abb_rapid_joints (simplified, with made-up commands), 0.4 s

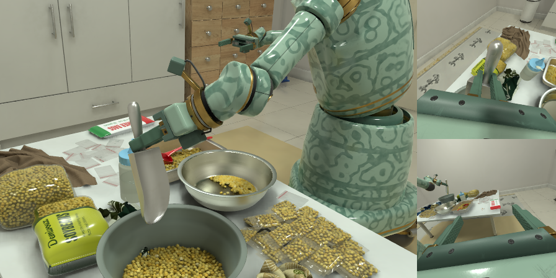R joints -8 45 35 95 -63 87 -123, 470 -428 243, 59 80 -7, 81 -59 2, 110. L joints 73 29 76 76 152 135 -144, 570 674 266, 82 -10 -56, -28 -92 -26, 17. Torso joints 20. Camera 393 1298 559, 9 -91 -40, -99 -11 3
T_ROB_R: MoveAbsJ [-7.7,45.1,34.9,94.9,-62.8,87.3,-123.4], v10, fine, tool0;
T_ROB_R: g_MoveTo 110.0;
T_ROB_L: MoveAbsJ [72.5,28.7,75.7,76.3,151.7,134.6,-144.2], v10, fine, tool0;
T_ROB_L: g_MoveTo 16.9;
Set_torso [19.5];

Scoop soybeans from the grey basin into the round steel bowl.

T_ROB_L: MoveAbsJ [73.7,27.2,85.5,70.4,150.7,128.9,-150.7], v150, fine, tool0;
T_ROB_L: g_MoveTo 0.0;
